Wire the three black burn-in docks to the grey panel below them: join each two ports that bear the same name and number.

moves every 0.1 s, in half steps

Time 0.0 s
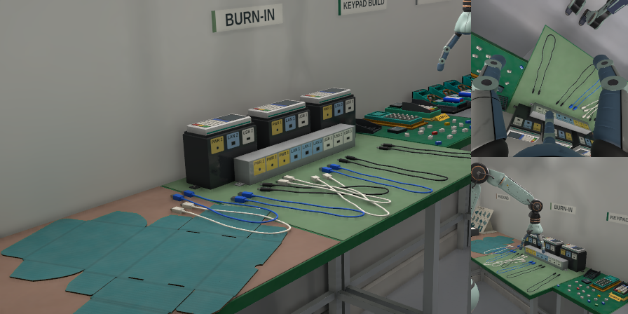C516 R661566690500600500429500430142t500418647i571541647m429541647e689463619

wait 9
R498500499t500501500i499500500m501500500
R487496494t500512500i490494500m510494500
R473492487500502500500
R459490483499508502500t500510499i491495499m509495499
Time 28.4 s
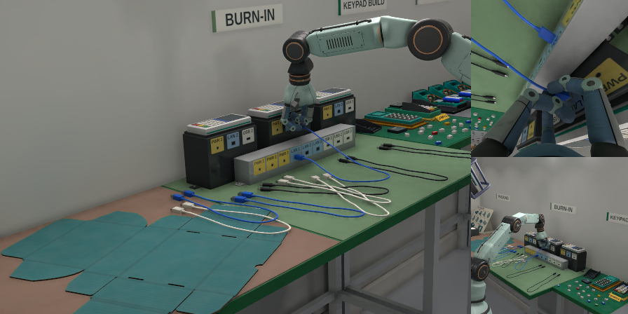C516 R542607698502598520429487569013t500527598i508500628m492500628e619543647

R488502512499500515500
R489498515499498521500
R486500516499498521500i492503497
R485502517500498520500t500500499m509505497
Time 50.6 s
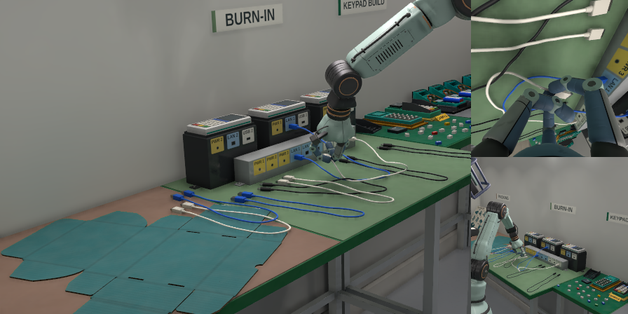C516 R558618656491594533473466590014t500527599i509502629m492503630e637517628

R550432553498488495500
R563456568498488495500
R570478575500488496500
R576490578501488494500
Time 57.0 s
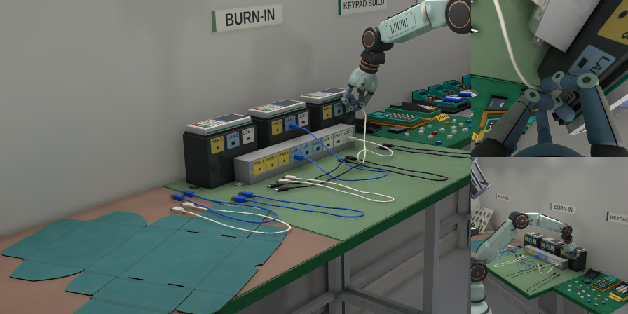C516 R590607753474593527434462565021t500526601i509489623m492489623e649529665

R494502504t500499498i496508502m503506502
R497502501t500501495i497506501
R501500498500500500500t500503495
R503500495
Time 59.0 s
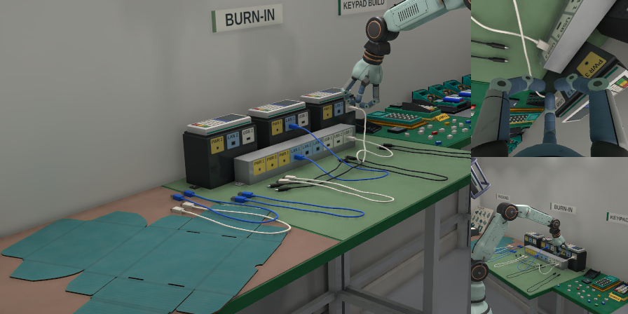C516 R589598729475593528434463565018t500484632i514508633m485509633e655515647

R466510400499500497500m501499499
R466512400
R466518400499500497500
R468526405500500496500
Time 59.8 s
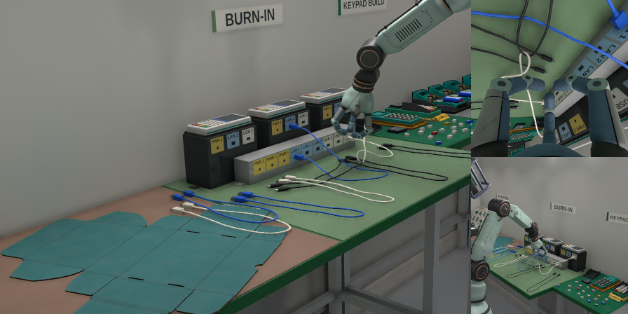C516 R576613693479594528432465565016t500484632i514508633m486508632e653511637

R500550496
R500536500
R500520500
hold
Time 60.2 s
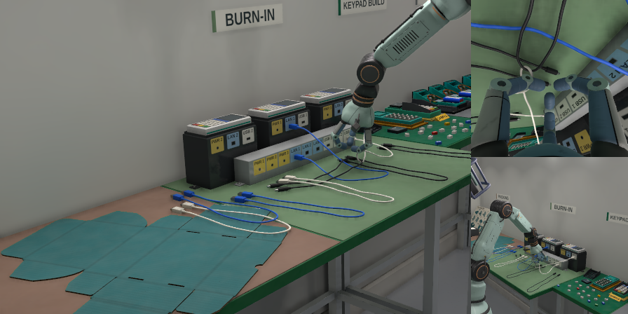C516 R576621692479594528432465565016t500484632i514508633m486508632e650513639

R502500501
hold
Rt500500501
Rt500505505
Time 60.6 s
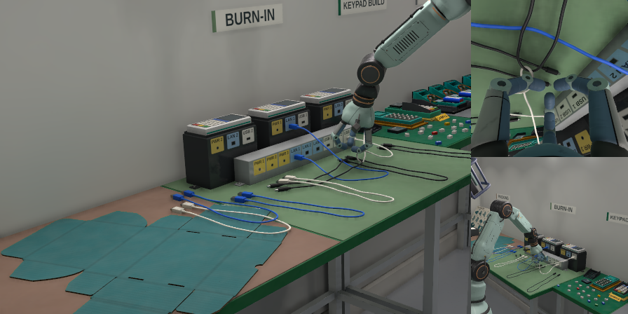C516 R576621693479594528432465565016t500484633i514508633m486508632e650513639

Rt500509500
Rt500514493
Rt500514492
Rt500513492
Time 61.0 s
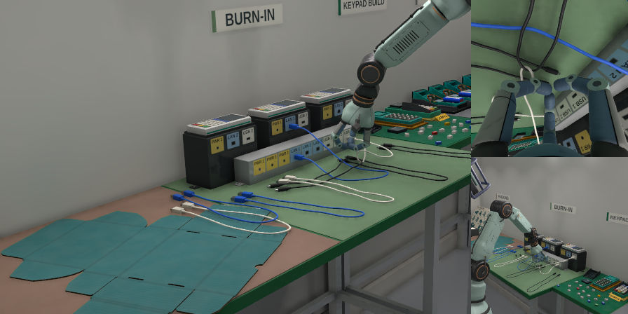C516 R576621693479594528432465565007t500498629i514508633m486508632e650513639

Rt500512491
Rt500512490
Rt500511490
Rt500510489
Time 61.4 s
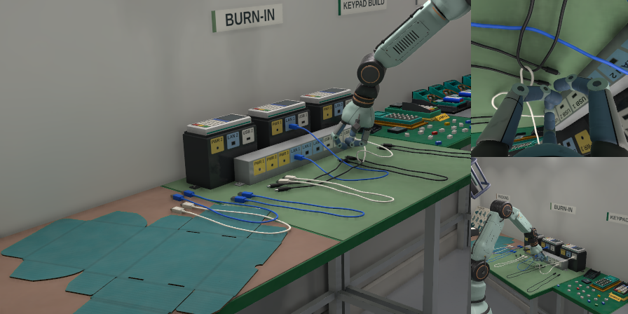C516 R576621693479594528432465565014t500513618i514508633m486508632e650513639

Rt500510488
Rt500509489
Rt500508489
hold
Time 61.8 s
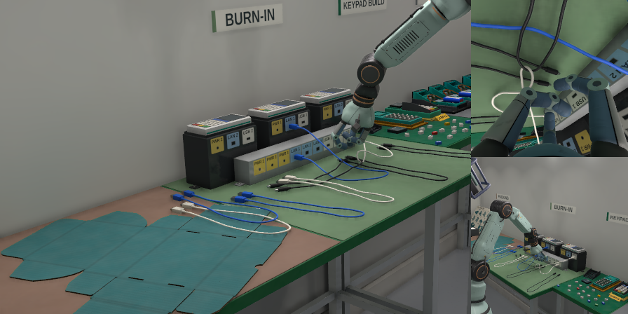C516 R576621693479594528432465565022t500525604i514508633m486508632e650513639

R500506496
R500512491
R502520487
R502524486500502500500t500500501
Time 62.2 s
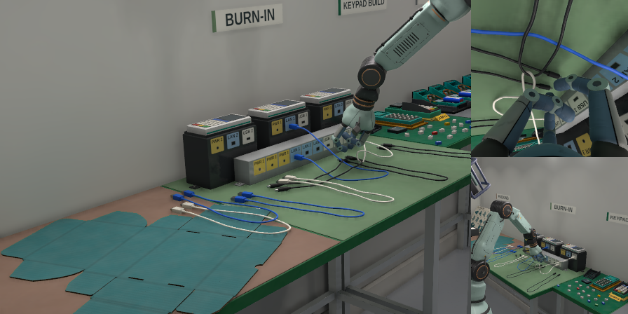C516 R576624691479594528432465565024t500528599i514508633m486508632e649514639

R502524487t500501502
R501524489t500500501
R499522493498500499500t500500498
R499518497t500499498
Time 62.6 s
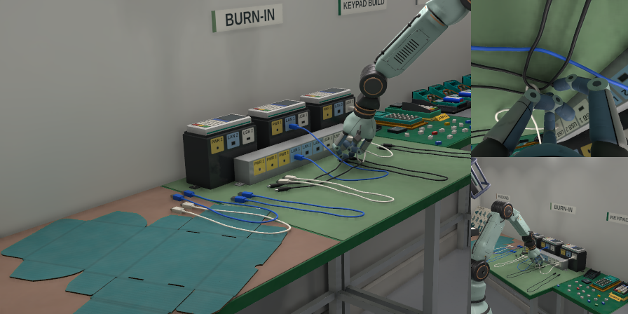C516 R576629689480594528433466566024t500528600i514508633m486508632e647515639

R499514502t500499498
R499512502
R499510502
R499506502t500500501
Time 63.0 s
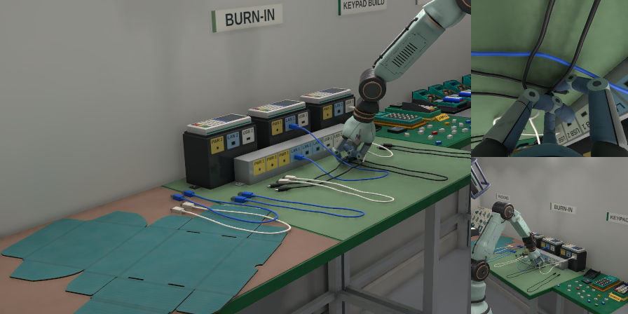C516 R576632689480594527433466566023t500527598i514508633m486508632e646516640

R499502502t500501501
Rt500501502
Rt500501502
Rt500500501
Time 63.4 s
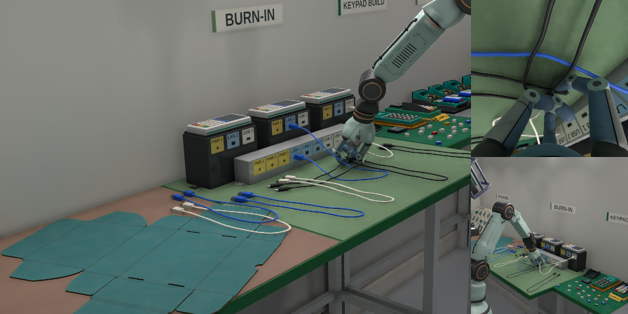C516 R576632689480594528433466566024t500528601i514508633m486508632e645516641

Rt500499498i498499500m502499501
Ri495497501m505497501
Ri492495494m508495494
Ri492495493m508495493
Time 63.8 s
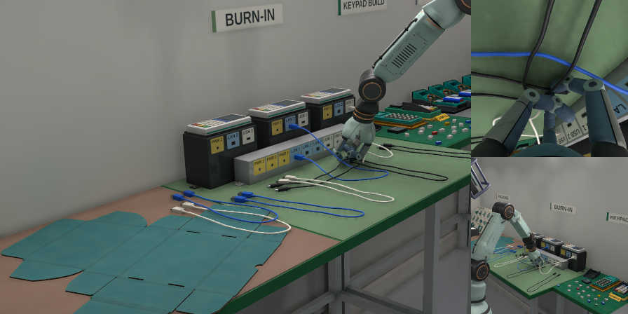C516 R576632689480594528433466566016t500527599i509504631m491505631e645516640

Ri492496493m508495493
Ri491497493m509497493
Rt500501501i490499493m509499493
hold
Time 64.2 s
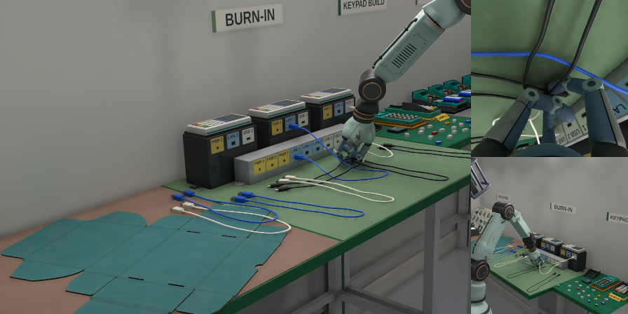C516 R576632689480594528433466566014t500527599i508502628m491502629e645516640

Rt500501502i491500494
Rm508500495
Rt500499498
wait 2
R500484500
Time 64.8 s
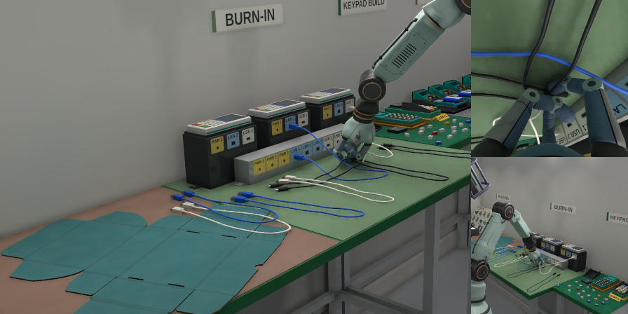C516 R576632689480594527433466566014t500527598i508502628m491502628e645516640

R498466499
R496440494
R489420486498502499500
R473420463496502498500
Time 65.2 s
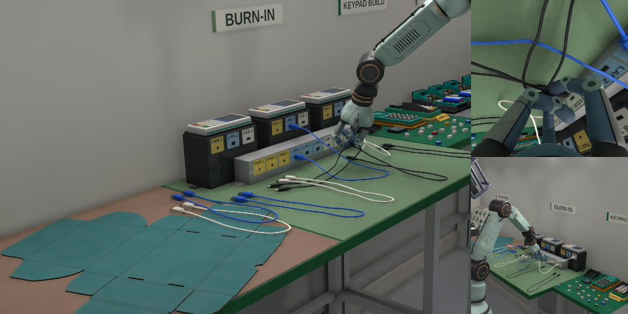C516 R574617687480594527433467566014t500527598i508502628m491502628e650513637

R456436439496502500500
R446464423496502500500
R437488413496502500500
R430508418494502499500
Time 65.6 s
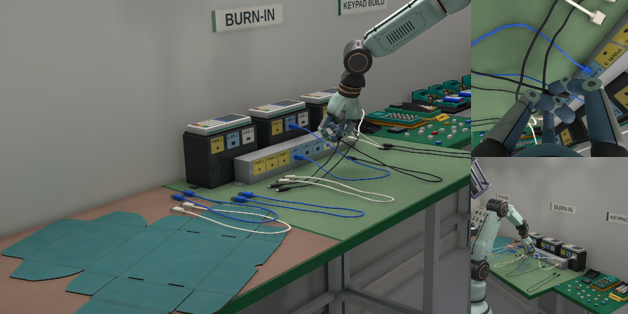C516 R562611670480595524434469568014t500527598i508502628m491503628e649512633

R423518428
R420534453496500500500
R422548478495500502500
R435550502495500502500
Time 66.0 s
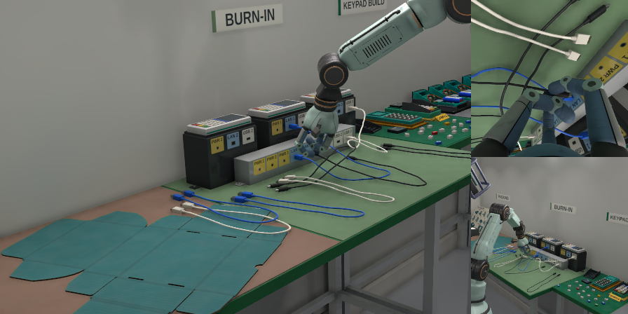C516 R545619661481596521434472570014t500527598i508502628m491503628e635520632

R451544514
R470530517
R484518515
R494510508
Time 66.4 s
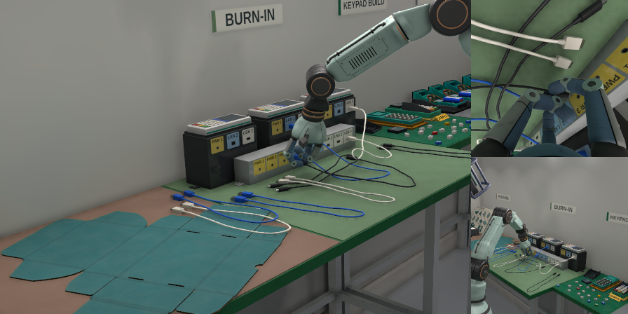C516 R539625665481596520434472570014t500527598i508502628m491503629e627527634

hold
R500500500
hold
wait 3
R490500511493506497500
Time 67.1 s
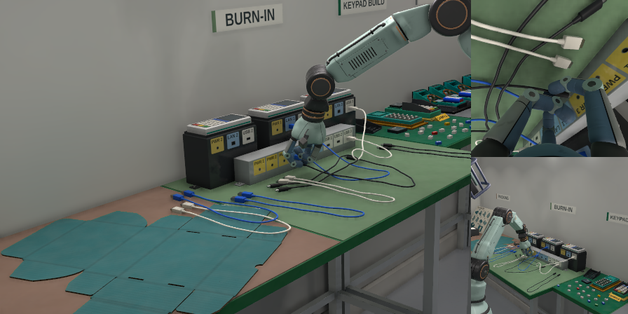C516 R539625665481596520434472570014t500527598i508502628m491503629e627527635

R482500520488508492500
R482502520492506494500
R487502514
R490498511
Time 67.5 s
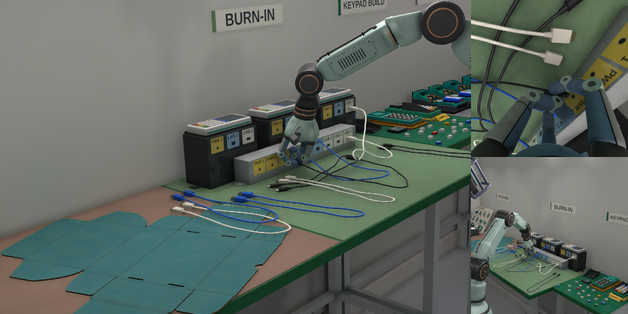C516 R536625668485598515437478574014t500527598i508502628m491503629e622533637

R491500509
R493500506
R496500503
hold
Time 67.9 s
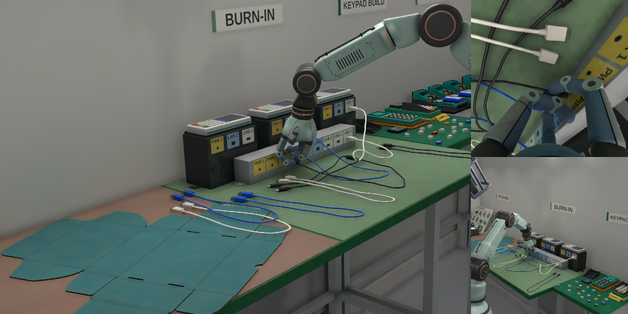C516 R534625669485598516436478574014t500527598i508502628m491502628e621534637

hold
hold
R495500506
R490500511
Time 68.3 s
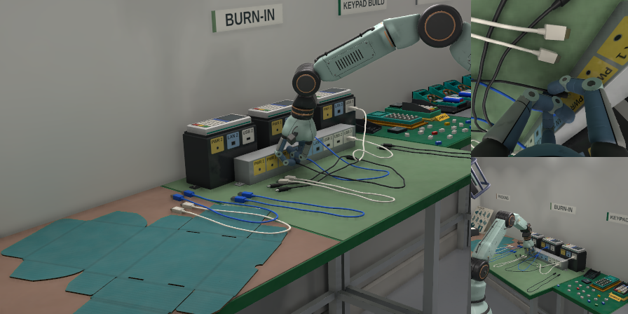C516 R534625670485598516436478574013t500527598i508501628m491501628e621534638

R490502513502498501500
R490502513503496504500
R489500515505494504500
R486500516505494503500
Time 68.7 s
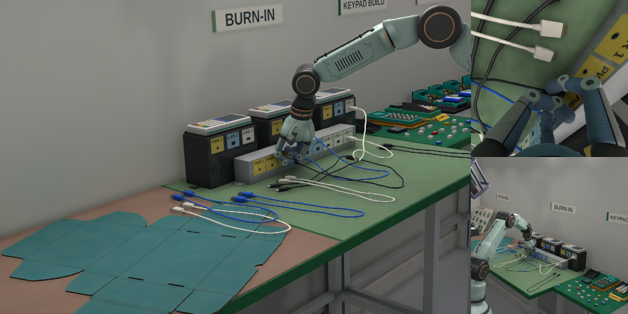C516 R533625671483597517434475571014t500527598i508497626m491498626e621535638

R485500517505494503500
R485500517505494503500m507504498
R490502513t500500501m505504499
hold
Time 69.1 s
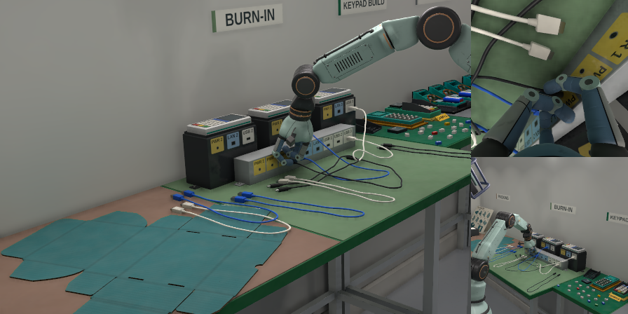C516 R531626673481596520433473569015t500527599i507495625m490495625e620535638

Rt500501502m506505499
Rt500501502i495504498
Rt500501503i495504499
R497498505
R502498501t500499498
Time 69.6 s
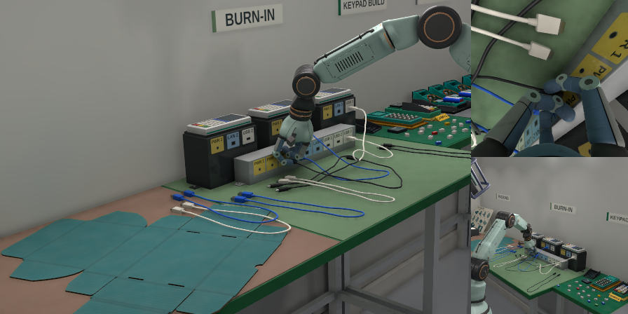C516 R532625672481596520433472569016t500528600i508495626m490496626e621535638

R504500497t500497501
R507500494m506504498
R508500493t500500499i494501497
R509500491m506500496
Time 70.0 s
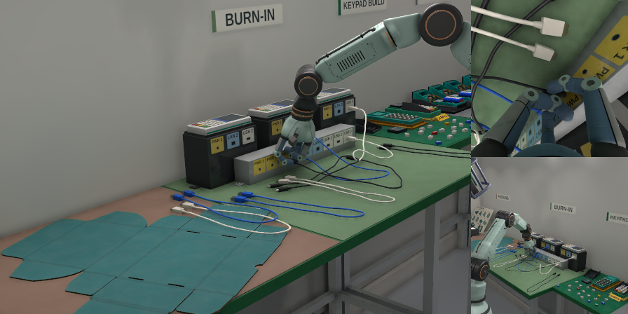C516 R533625671481596520433472569013t500526599i508500627m491500628e622533637

R508498493t500502499
hold
hold
hold
R504488495t500490515i504506506m498505505
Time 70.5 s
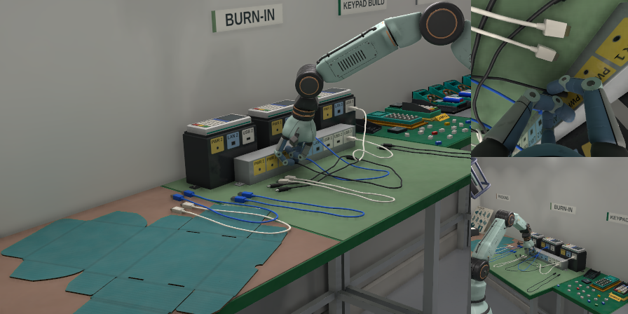C516 R533625671481596520433473569014t500528599i508500627m491501628e622533637

R505470494t500463531i508509506m494508506
R509444495t500459530i509510506m493509506
R514426498501500503500t500470517i505506502m496505502
R531420510t500486505i500501500m499501500
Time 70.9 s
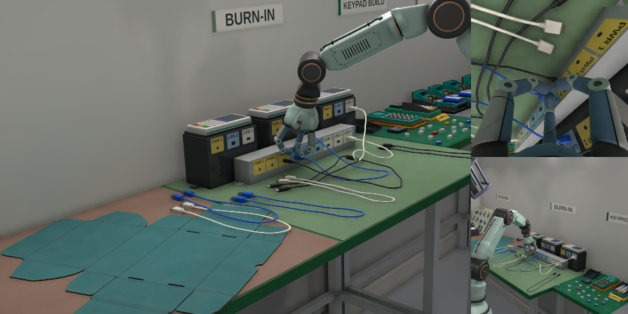C516 R535614670480596520433472569016t500489632i516509634m485509634e627528636

R550426521502500501500m501499499
R567444536502500501500i498498499
R578468546502502501500m501499499
R584484555502502501500
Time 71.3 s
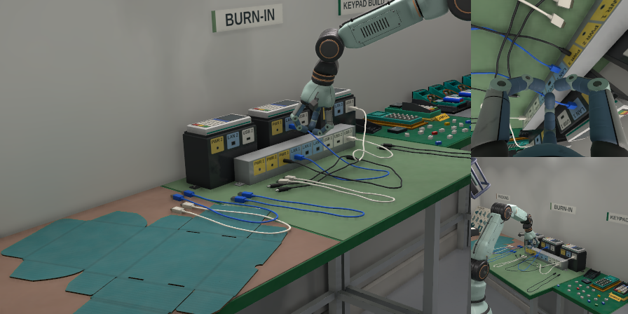C516 R549602677479595521434470568017t500484632i514508633m486509633e640518636

R586494556502500501500
R586500556502500501500
R584504555502502501500
R583514555502502501500
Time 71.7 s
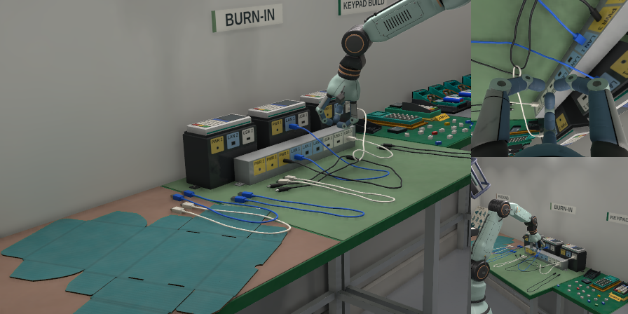C516 R568602689477595523434468568016t500484632i514508633m486508633e652512636

R578526550502500501500
R563546541502500501500
R546560529
R525564516503502499500
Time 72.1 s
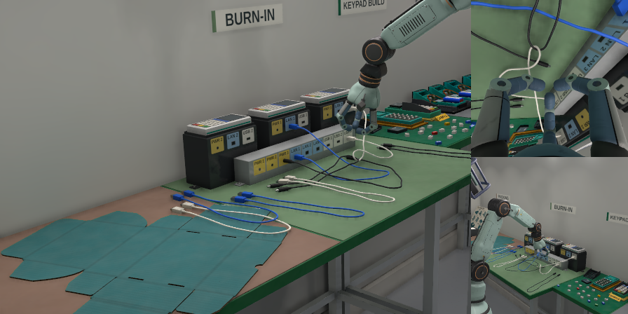C516 R581611698476594523435467568016t500484632i514508633m486508633e656510638

R511556505
R502540501502500501500
R500526500
R498512499
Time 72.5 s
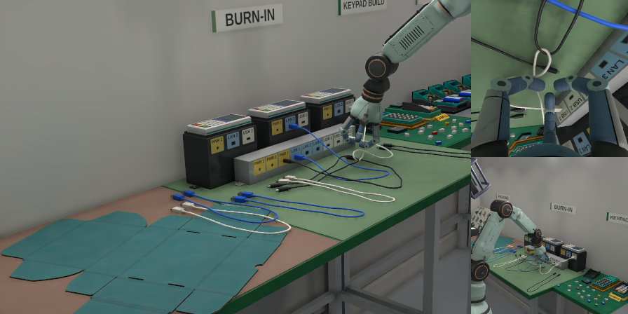C516 R583621699476594525435466568016t500484632i514508633m486508633e653512640

hold
hold
hold
Rt500505505
Rt500508501
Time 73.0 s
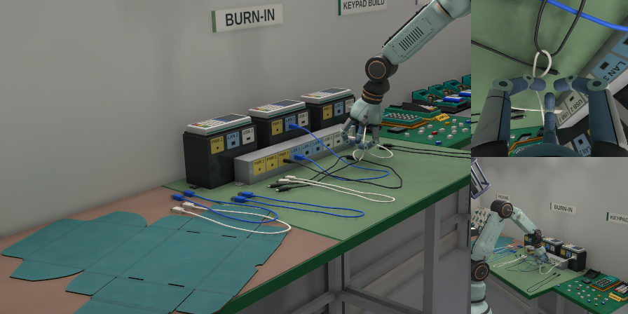C516 R583621699476594525435466568015t500486635i514508633m486508633e653513640

Rt500514493
Rt500514493
Rt500513492
Rt500512491
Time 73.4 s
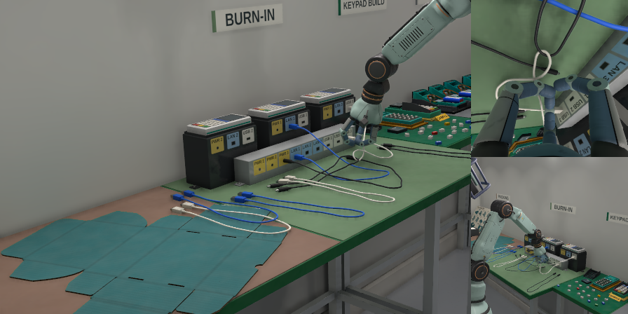C516 R583621699476594525435466568008t500503626i514508633m486508633e653513640

Rt500512490
Rt500511490
Rt500510489
Rt500510489
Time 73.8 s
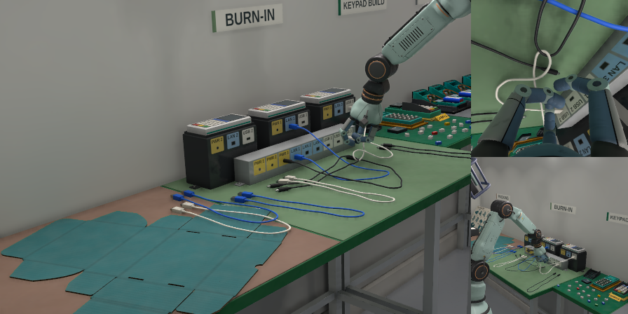C516 R583621699476594525435466568017t500517613i514508633m486508633e653513640

Rt500509489
Rt500508489
R500502500t500506492
R496508500500498500500
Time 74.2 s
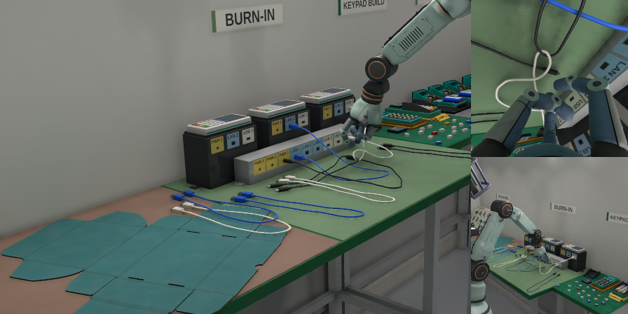C516 R583621699476594525435466568024t500527601i514508633m486508633e653513640

R492518498t500501498
R489526499500496500500t500501500
R487528498500494500500t500500501
R491528500t500500502
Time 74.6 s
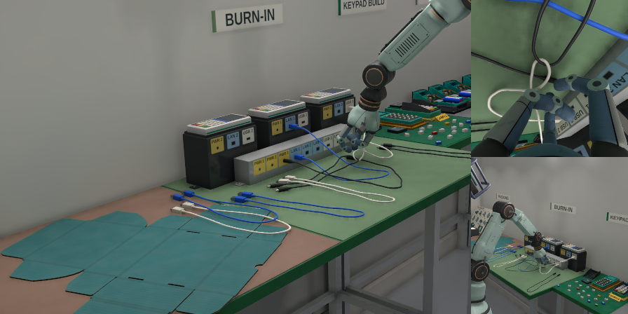C516 R580627699476594524433466566024t500528601i514508633m486508633e650515642

R496526500500498500500t500500501
R497520501500498500500t500499498
R500518500t500499498
R500512500t500499498
